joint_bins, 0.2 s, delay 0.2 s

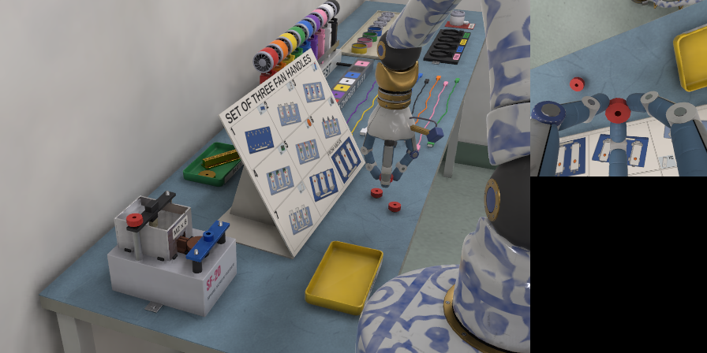R joints 56 37 12 103 -12 41 -90, 381 -340 122, 0 0 -100, 61 79 0, 21, tips 0 -19 146, 16 9 147, -16 9 146. Torso joints 589. Base. Camera -33 666 714, 50 -72 -49, -82 -57 0

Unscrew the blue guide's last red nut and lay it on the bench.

119 144 114 126 140 111 166 10 128 128 128 128 128 128 128 128 128 128 128 128 128
